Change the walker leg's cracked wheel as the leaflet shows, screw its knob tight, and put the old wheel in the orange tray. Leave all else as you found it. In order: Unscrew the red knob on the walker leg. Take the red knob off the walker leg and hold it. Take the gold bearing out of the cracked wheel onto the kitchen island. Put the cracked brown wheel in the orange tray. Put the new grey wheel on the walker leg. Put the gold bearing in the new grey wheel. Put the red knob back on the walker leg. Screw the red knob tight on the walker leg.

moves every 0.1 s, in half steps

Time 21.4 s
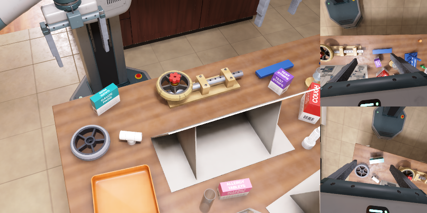C554 R444646402500600500589500546128e370617384 L592642443500600500589500546128e590611520

R498498501 L496498501500500500460
L479502494500504500460e496494495
L451510481500508500460e492480488
L417518467500514500470e485462484
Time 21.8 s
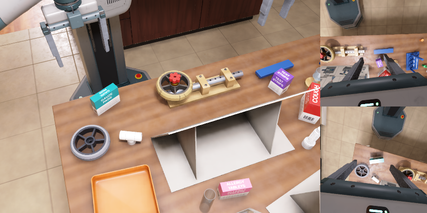C554 R444646402500600500589500546128e370617384 L588643441500600500590500544063e590610519

L388524454500518500500e479454471
R496500501 L374528448500520500500e476464455
L367530446500522500500e474476443
L364532445500522500500
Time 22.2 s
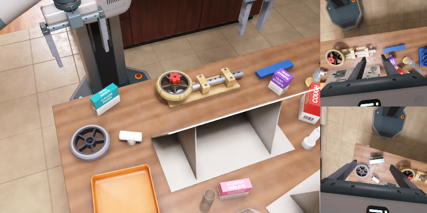C554 R444646402500600500589500546128e370617384 L569648433501600500594499534058e586604514

L364532443499522502500
L364534445499522502500
L364532445499522502500
L364532445500522500500e456500409
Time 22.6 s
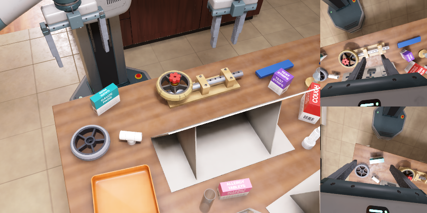C554 R444646402500600500589500546128e371617384 L547654423500600500598500522058e581604502

L364532445500524500500e449498407
L366532444500524500500e445500406
L366532444499522502500e440504405
L376530448499520502500e440506412
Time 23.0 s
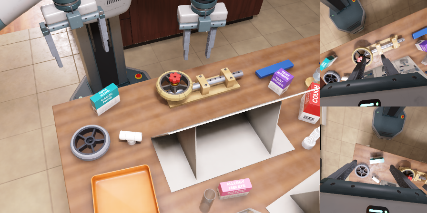C554 R444646402500600500589500546128e370617384 L526659414500600500600499509058e573603487

L391526456499518502500
L419518468498514501500
L448512480
L472506492
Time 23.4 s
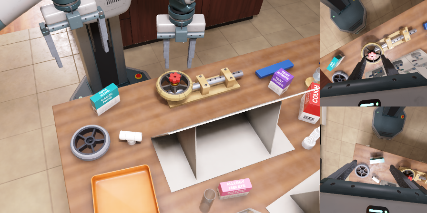C554 R443646402500600500589500546128e370617384 L513662409500600500600500502058e565603476

hold
hold
hold
L499498502500502500500
hold
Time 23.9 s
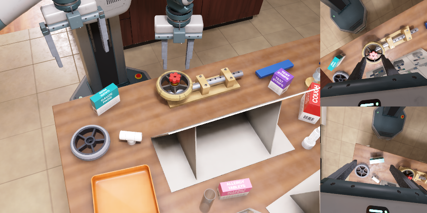C554 R444646402500600500589500546128e370617384 L512663408500600500600500502058e564604475

L499502502500504500500
L498518501500516500500
L498534501501526502500
L498550499501528502500
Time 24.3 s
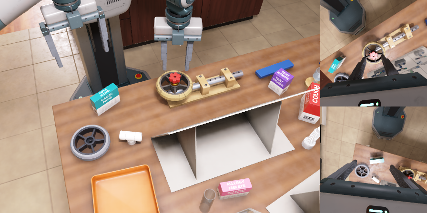C554 R444646402500600500589500546128e370617384 L512665408500600500600500495058e564605475

L498558499500524500500
L498560501
L499554502
L499540504
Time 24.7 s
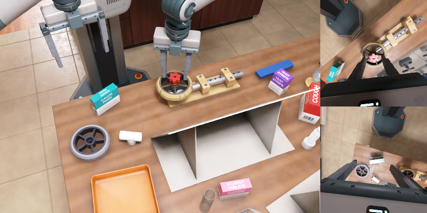C554 R444646402500600500589500546128e370617384 L512674408500600500599500485058e565611474

L501524502
hold
hold
hold
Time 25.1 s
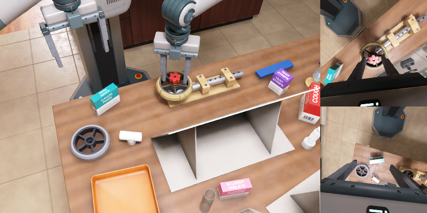C554 R444646402500600500589500546128e370617384 L512678408500600500599500484058e566613473

L499498502500500500460
L499498502500500500460
L499498502500500500460
L499498502500500500490
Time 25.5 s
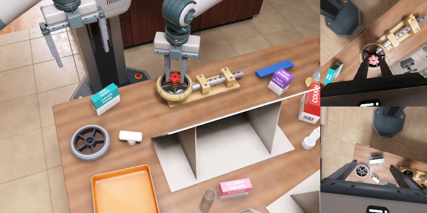C554 R444646402500600500589500546128e370617384 L512678408500600500599500484035e566613473

L499498502500500500490
L499498502500500500490
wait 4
L499498502500458500500e499490502
L499498502500414500500
L499498502500378500500
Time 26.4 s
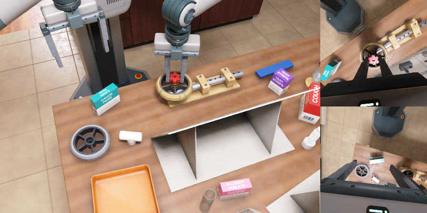C554 R444646402500600500589500546128e370617384 L512678408500600500600500494035e566612474

L499498502500364500500
L499498502500360500500e495476504
L499498502500360500500
L499498502500360500500
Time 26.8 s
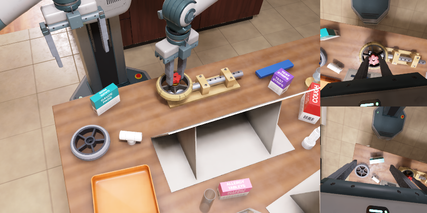C554 R444646402500600500589500546128e370617384 L512678408500600500572500570035e565608474

L499498502500360500500
L499498502500360500500e490472503
L499498502500360500500
L499498502500360500500
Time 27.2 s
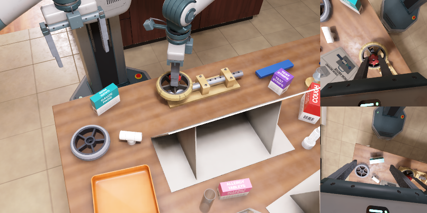C554 R444646402500600500589500546128e370617384 L512678408500600500502500600035e564604475

L499498502500360500500
L499498502500360500500e483468499
L499498502500360500500
L499498502500360500500
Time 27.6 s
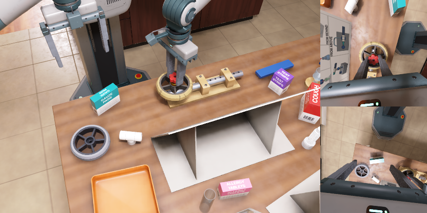C554 R444646402500600500589500546128e370617384 L512677408500600500432500573035e562598476

R499498502 L499498502500360500500
L499498502500360500500e479466500
L499498502500360500500
L499498502500360500500
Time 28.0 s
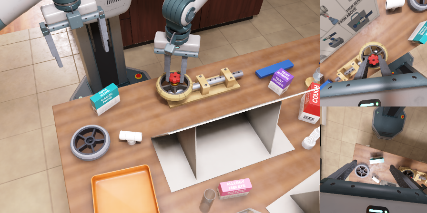C554 R444646402500600500589500546128e370617384 L512677408500600500400500504035e559593477

L499498502500360500500
L499498502500360500500e472462498
L499498502500360500500
L499498502500360500500
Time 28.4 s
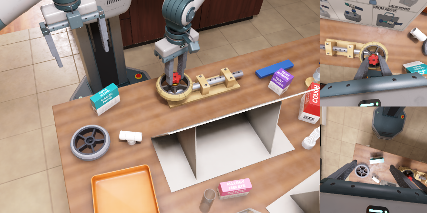C554 R444646402500600500589500546128e370617384 L512677408500600500426500433035e556586478

L499498502500360500500
L499498502502360499500e460458498
L499498502502362499500
L499498502500366500500
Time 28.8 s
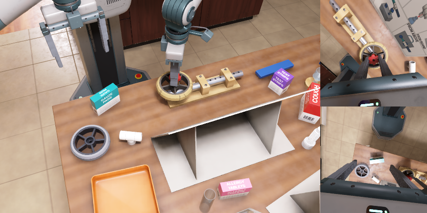C554 R444646402500600500589500546128e370617384 L512677408500600500494500400035e550579478

L499498502500378500500
L499498502500408500500
L499498502500440500515
L499498502500470500513
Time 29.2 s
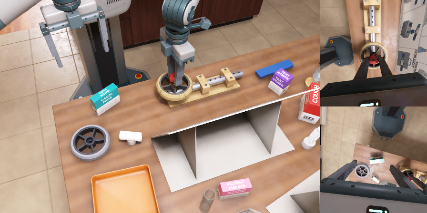C554 R444646402500600500589500546128e370617384 L512677408500600500548500412040e544574478

hold
L501496502500496500500
L501498504500506500500
L501498504500544500500
